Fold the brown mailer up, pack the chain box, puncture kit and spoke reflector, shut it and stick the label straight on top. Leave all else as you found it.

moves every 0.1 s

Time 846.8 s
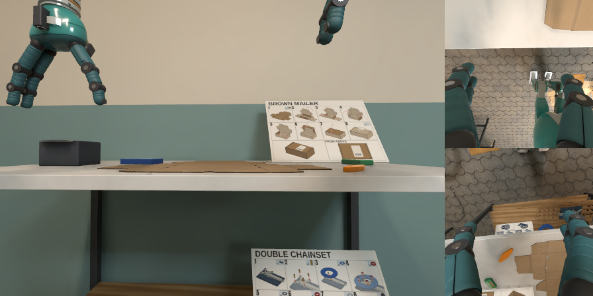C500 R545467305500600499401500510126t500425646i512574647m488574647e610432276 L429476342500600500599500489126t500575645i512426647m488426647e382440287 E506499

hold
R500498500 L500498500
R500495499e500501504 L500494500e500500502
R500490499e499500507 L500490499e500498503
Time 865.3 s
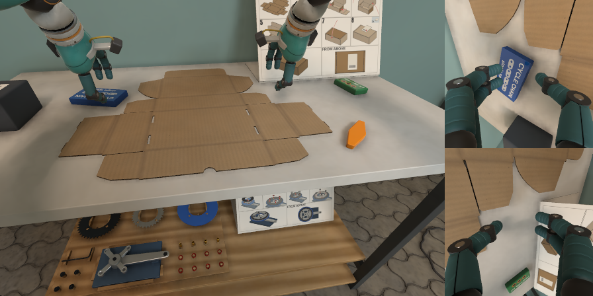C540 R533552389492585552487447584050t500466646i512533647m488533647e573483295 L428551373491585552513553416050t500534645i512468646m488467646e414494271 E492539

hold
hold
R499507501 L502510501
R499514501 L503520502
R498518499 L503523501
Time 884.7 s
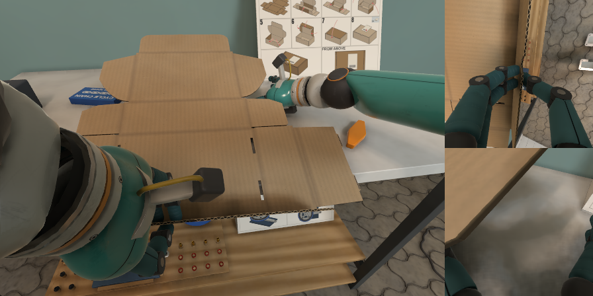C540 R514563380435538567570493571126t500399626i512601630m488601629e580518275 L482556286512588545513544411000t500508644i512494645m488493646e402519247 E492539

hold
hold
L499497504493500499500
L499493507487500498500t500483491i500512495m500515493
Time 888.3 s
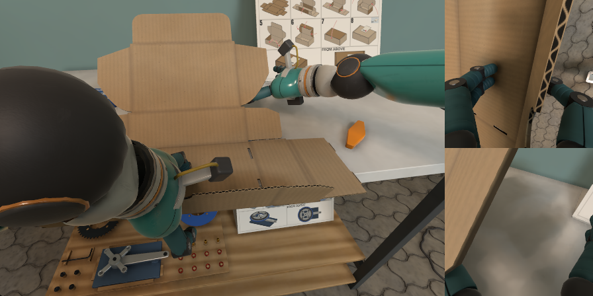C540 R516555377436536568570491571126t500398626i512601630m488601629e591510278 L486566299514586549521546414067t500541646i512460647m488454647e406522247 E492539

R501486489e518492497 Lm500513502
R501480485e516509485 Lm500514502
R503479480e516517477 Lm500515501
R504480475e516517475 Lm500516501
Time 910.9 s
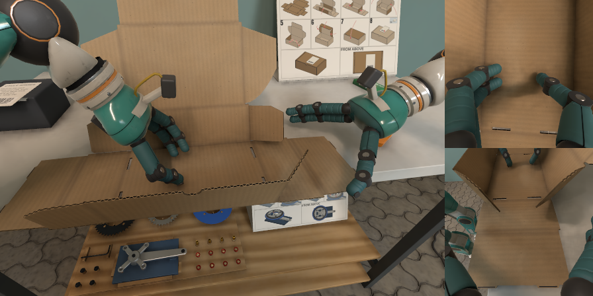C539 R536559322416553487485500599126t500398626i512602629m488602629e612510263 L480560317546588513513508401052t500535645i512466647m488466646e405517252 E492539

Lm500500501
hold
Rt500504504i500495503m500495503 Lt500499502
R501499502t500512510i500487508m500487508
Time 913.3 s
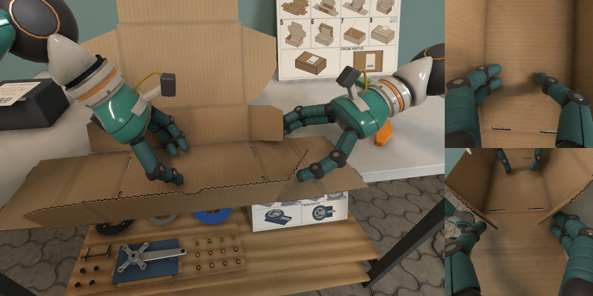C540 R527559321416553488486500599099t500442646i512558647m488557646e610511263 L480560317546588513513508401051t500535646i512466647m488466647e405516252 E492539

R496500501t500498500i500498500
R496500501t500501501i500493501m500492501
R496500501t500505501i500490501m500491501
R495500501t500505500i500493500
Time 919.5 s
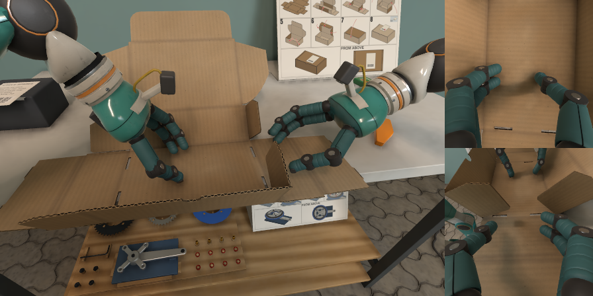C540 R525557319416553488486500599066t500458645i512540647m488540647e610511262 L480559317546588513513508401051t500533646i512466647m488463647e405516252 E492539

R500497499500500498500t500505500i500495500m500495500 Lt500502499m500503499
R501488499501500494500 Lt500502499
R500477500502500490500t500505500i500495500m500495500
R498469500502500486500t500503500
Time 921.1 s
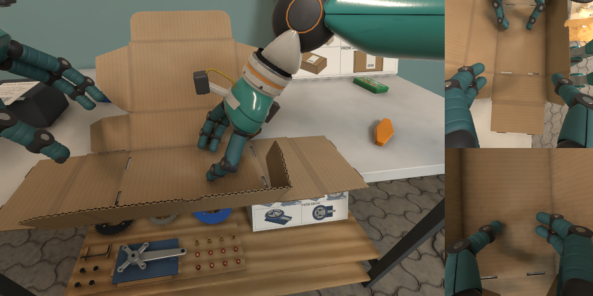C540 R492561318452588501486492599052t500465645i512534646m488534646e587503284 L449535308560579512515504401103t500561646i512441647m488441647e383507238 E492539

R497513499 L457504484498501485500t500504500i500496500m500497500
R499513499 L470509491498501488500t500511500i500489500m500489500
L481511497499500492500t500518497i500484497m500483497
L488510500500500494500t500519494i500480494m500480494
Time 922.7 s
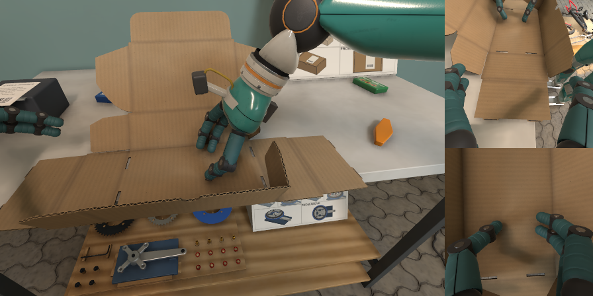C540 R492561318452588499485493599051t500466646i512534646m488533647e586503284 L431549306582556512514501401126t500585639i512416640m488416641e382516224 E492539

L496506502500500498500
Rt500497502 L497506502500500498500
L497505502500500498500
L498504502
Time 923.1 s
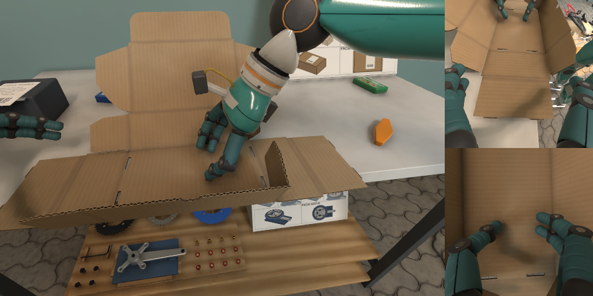C540 R492561318452588499485493599051t500466646i512534646m488533647e586503284 L430551306583554512514500401126t500585639i512416640m488416641e383517224 E492539

Rm500502501 L498503502500500499500
L498503502
Rt500497501 L498502501500500499500
L499501501
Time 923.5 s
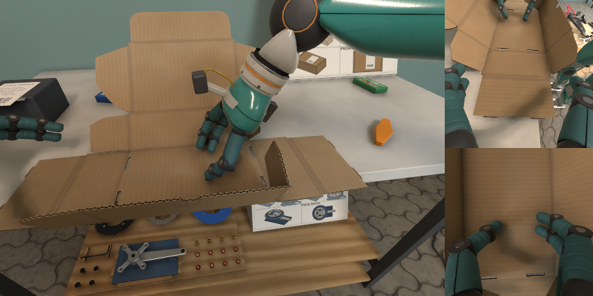C540 R492561318452588499485493599051t500465646i512534646m488533647e586503284 L429552306584553512514500401126t500585639i512416640m488416641e384518225 E492539

hold
Rt500497501m500503500
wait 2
Rm500503500
L499500502
L499500503
Rm500503501
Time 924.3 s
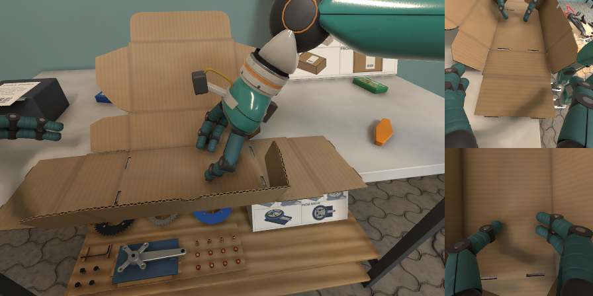C540 R492561318452588499485493599051t500465645i512534646m488534646e586503284 L429552306584553512514500401126t500585639i512416640m488416641e384518225 E492539

hold
hold
L499503501500498500500t500507494i500492494m500493494
L499505500500497500500t500516487i500483489m500483489
Rt500496502 L500506499500496500500i500483489m500483489
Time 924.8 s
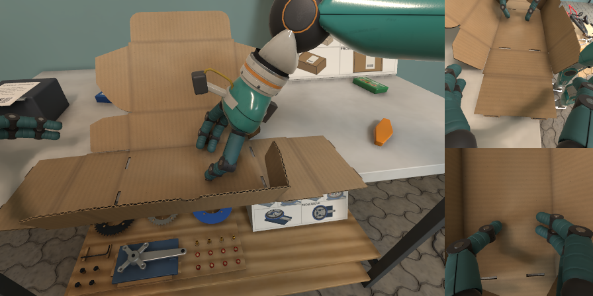C540 R492561318452588499485493599051t500465645i512534646m488534647e586503284 L429553307584553514516500401126t500589636i512412638m488412638e384518224 E492539

L500508500500495500500t500510492
L500510500499493500500i500496497
L500511500499492501500m500499499
L500512499500492501500
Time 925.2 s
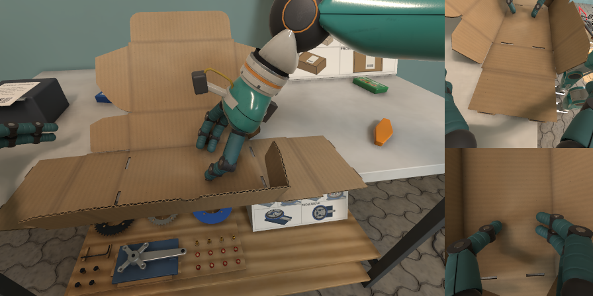C540 R492561318452588499485493599052t500465646i512534646m488534647e586503284 L430556306582553522526500403126t500602626i512398629m488398629e384520219 E492539

L501512499500492500500
Rt500496501 L508510500500493500500
L515508502500494500500
L522506504
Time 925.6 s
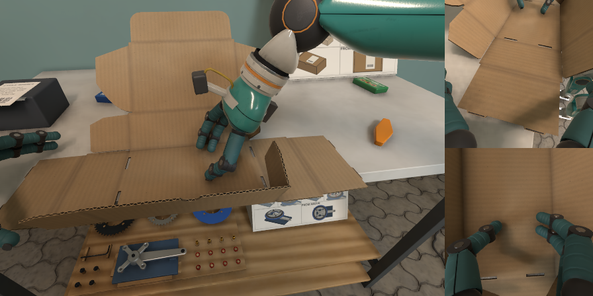C540 R492561318452588499485493599052t500465645i512534646m488534647e586503284 L433560306579554530536500407126t500602626i512398629m488398629e385524214 E492539

L524503507
L516501513
L505501518
L500502519500503500500
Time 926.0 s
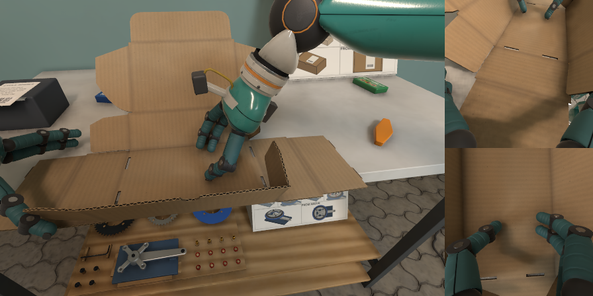C540 R492561318452588499485493599052t500465645i512534646m488534647e586503284 L440561311579554530536500407126t500602625i512398629m488398629e388525219 E492539

L502501516500507500500
L507500509500512500500
L510501504500515499500i500505503m500505503
L510501502500512499500i500513508m500513508
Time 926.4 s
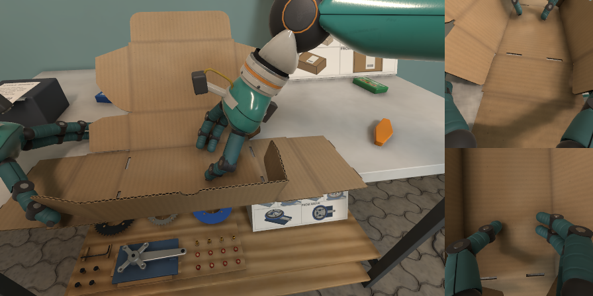C540 R492561318452588499485493599052t500465645i512534646m488534647e586503284 L442561315583553518521500402126t500602625i512399630m488400630e392523230 E492539

L509500500500507500500i500499499m500513508
Lm500512508
L503499500m500512508
L502499500m500512508
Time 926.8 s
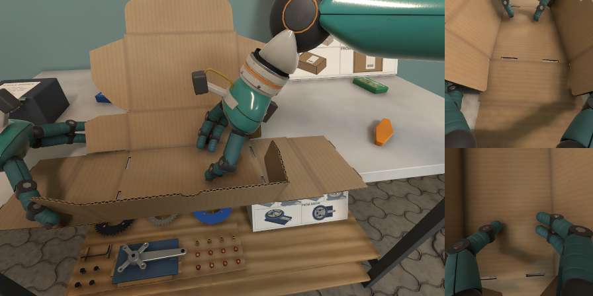C540 R492561318452588499485493599052t500465645i512534646m488534647e586503284 L445561314584553513515500401126t500603625i512400630m488415640e393523233 E492539

Rt500497502 L501499500t500497502i500503502m500500499
L500498500t500495504i500505504m500498498
L500498499t500494505i500506505m500499499
Rm500503500 L500498499t500496503i500505503
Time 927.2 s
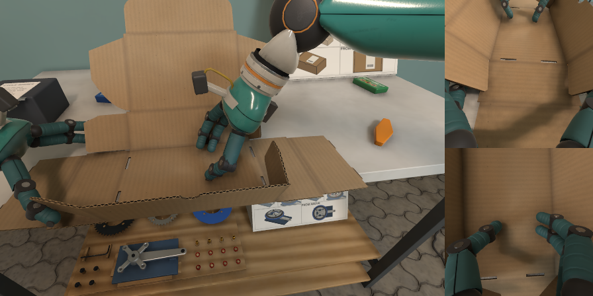C540 R492561318452588499485493599052t500465645i512534646m488534647e586503284 L444560314584553512514501401126t500600627i512402632m488417641e392523232 E492539

L500498499
L500497499t500498501
Rt500496502 L499497499t500498502i500502501m500501501
L499497499m500502501
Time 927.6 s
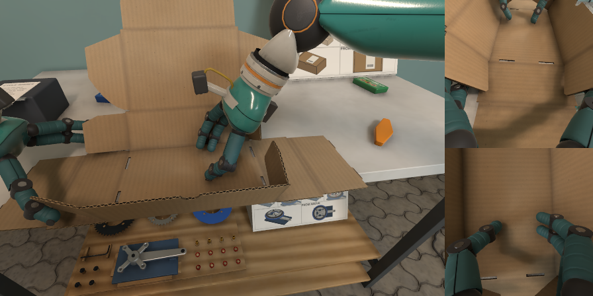C540 R492561318452588499485493599052t500465646i512534646m488535647e586503284 L444559313584553513515501401126t500596630i512407634m488419642e392522231 E492539

L499497499
Rm500500501 L500497499t500498501i500502501m500502501
L500498499t500498501i500503501
Rm500499500 L501499499
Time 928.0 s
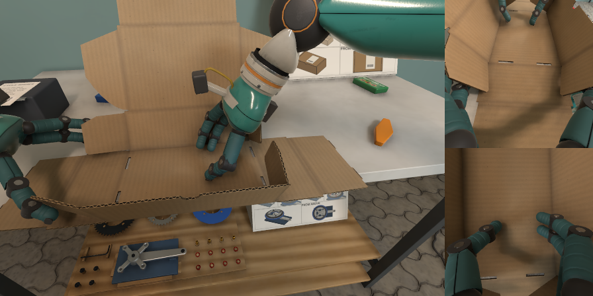C540 R492561318452588499485493599053t500465646i512534646m488536647e586503284 L444557312584553513515501401126t500594631i512409635m488421643e391522230 E492539

Rm500499500 L502499500t500499501i500502501m500501501
Rt500497501 L502499500
Rm500498500 L503499501
L503500501t500499501i500502501m500501500
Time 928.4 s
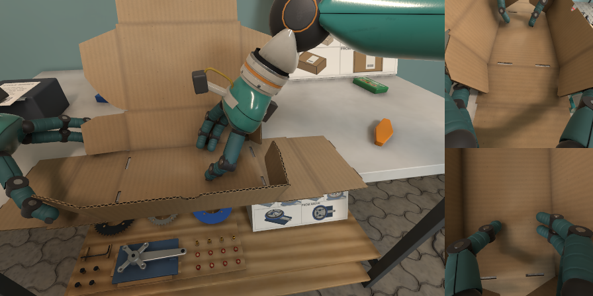C540 R492561318452588499485493599053t500465646i512534646m488535647e586503284 L445557312584553513515501401126t500594632i512410635m488422644e391522230 E492539

L504500501m500501500
L504500500i500503502
Rt500498501m500497499 L504500500
L504501501
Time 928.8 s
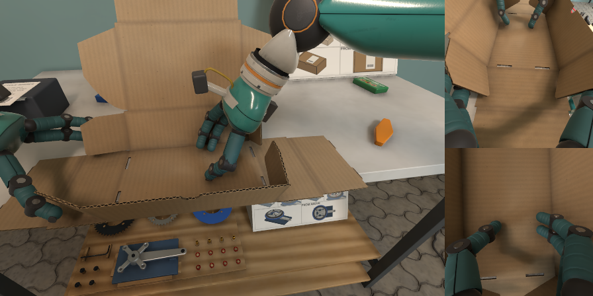C540 R492561318452588499485493599053t500464645i512534646m488535647e586503284 L446556312584553513515501401126t500594632i512411636m488423644e391522230 E492539

L505501501
R499513498m500498500 L508500501
L510499501m500501500
Rt500498502m500499501 L511498501501500500500
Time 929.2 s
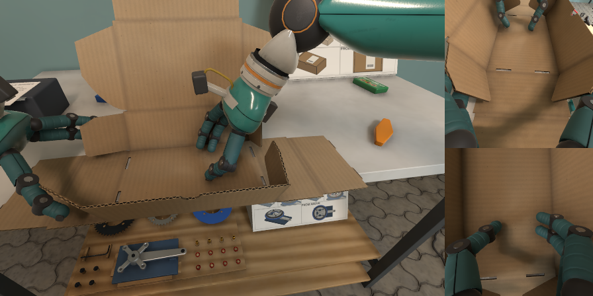C540 R492561318452588499485493599052t500465645i512534646m488533646e586503284 L449555312584553513515501401126t500594632i512411637m488423644e391523230 E492539

L513499502502500500500t500497503i500504503m500503502
L522500503502500501500
L530500504502500501500t500497503i500505503m500503502
L531501504t500493504m500504502
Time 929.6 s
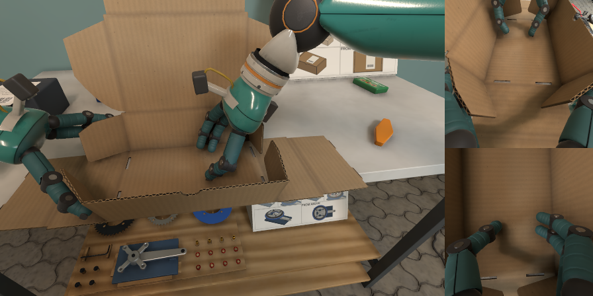C540 R492561318452588499485493599052t500465646i512534646m488533647e586503284 L456555313583553515515504401126t500595632i512413638m488423645e394524231 E492539

L529502504499500499500i500503502m500505502
R499513499502501500500t500499501 L520502504
Lt500489508
Rm500501500 L509501503
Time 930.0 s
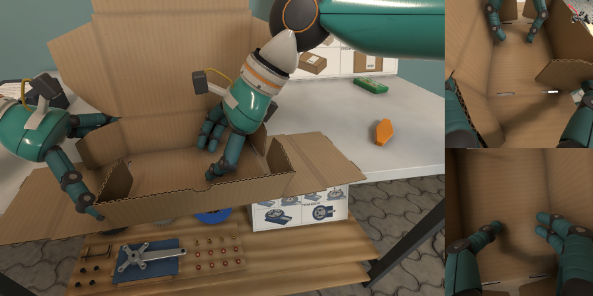C540 R492561318452588499485493599051t500465645i512534646m488532647e587503284 L462555313584553512512503401126t500598630i512415640m488426646e397525233 E492539

Lt500488508i500502501m500503501
Lt500487508i500503501
Lt500486509i500503502m500504502
Rm500501500 L511502502i500503502m500504502
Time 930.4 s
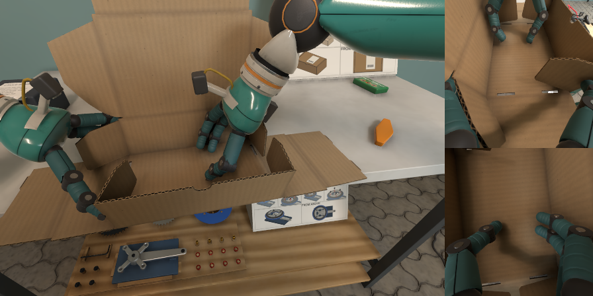C540 R492561318452588499485493599051t500465645i512534646m488533646e587503284 L462555313584553512512502401126t500597630i512417640m488427646e397525233 E492539

L513503501500496500500t500485510i500503502m500505502
L514504501i500504502m500506502
Rm500501501 L514504501500495501500t500484510m500506502
L514504501t500483510i500504501m500506502
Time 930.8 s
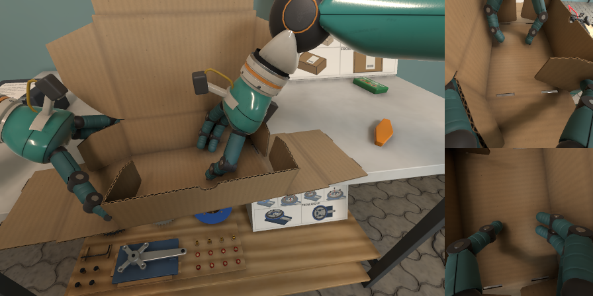C540 R492561318452588499485493599050t500466645i512534646m488534646e587503284 L464555312584553512513502401126t500596631i512420642m488429647e397526233 E492539

L514505500501495500500m500506502
R499513498t500497502 L514506500501495500500t500482510i500503501m500507502
L514506501t500481510i500503501
Rt500496502 L514507501501494501500t500480511m500508502
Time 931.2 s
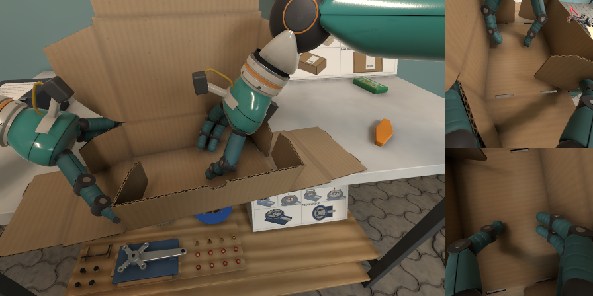C540 R492561318452588500485492599050t500468645i512534646m488535647e587503284 L466556312584553513514501401126t500596631i512424643m488431647e398527232 E492539

Rt500495502 L514507501i500503502m500508503
Rt500494502m500499500 L514507501501494500500t500479512i500503501m500508503
Rt500493502 L513507501t500479512m500509503e502505493
L512507501t500478512i500503501m500510503
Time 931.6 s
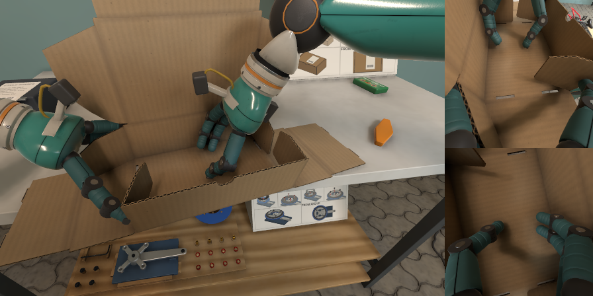C540 R492561318452588500486492599049t500468645i512534646m488535647e587503284 L468556311584552514517500401126t500594633i512427644m488432648e398527231 E492539

Rt500492502 L511506501501495501500t500477512i500503501m500510503
Rt500492502 Lm500511503
Rt500491502 Lt500477511i500503501m500512503
Rm500498499 Lt500477511i500503501m500512503
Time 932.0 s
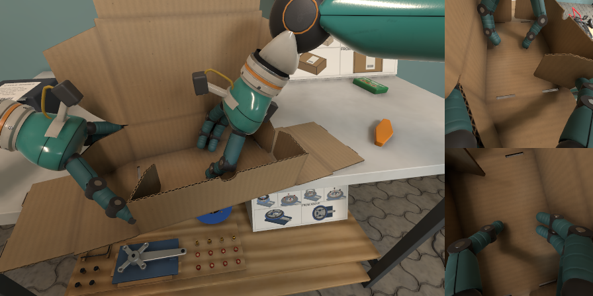C540 R492561318452588500486492599049t500468645i512534646m488534647e587503284 L468556311584553514517500401126t500591635i512430645m488433648e398527231 E492539

Lt500476511i500503501m500513503
Rt500491502 Lt500475510i500504501m500514503
Rt500490502m500500501 Lt500475510i500504501m500514503
Lt500475510i500504501m500514503
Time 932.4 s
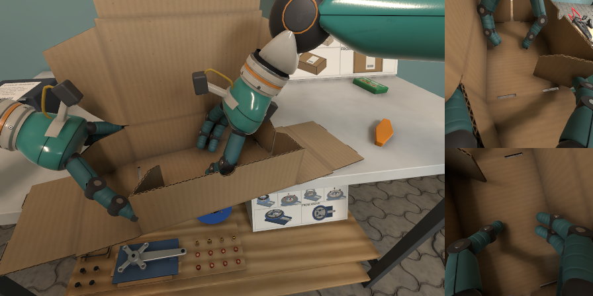C540 R492561318452588500486492599049t500467645i512534646m488533646e587503284 L469556311584553514517500401126t500588637i512432646m488434649e398527231 E492539

Rm500501500 L505506502i500504501m500515503
Rm500502500 L497504499
L487502497
Rt500490502 L476500495t500469511i500513504m500522502
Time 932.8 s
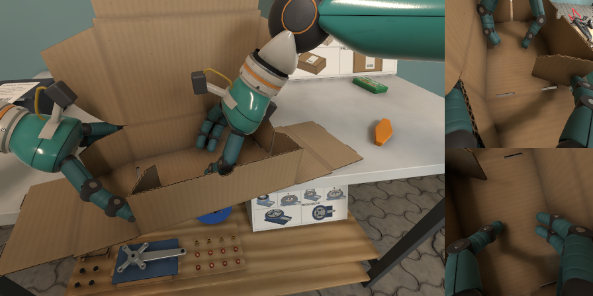C540 R492561318452588500486492599050t500467645i512534646m488533646e586503284 L467556310584552515517500402126t500586638i512431646m488433648e396527229 E492539

L466499493500496500500t500459513i500523506m500532499
Rt500490503m500501501 L465499491t500469507i500520504m500528498
Rt500493502 L470501492t500480502i500515502m500522498
Rt500502500i500498500m500497500 L476502493t500486497i500514499m500515497
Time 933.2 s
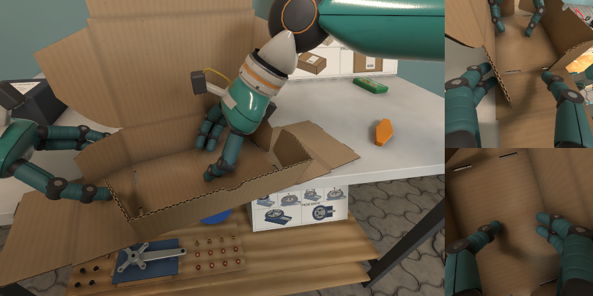C540 R492561318452587500486493599054t500463646i512534646m488534647e586503284 L454555307583552518521500402074t500545651i512450651m488459648e390525223 E492539

Rt500507499i500495500m500494499 L483502496t500487495i500514497m500514497
Rt500508499m500493499 Lt500486493i500515495m500514496
Lt500473488i500530491m500526493
Rt500506500i500499500m500495500 Lt500508499i500501498m500490502
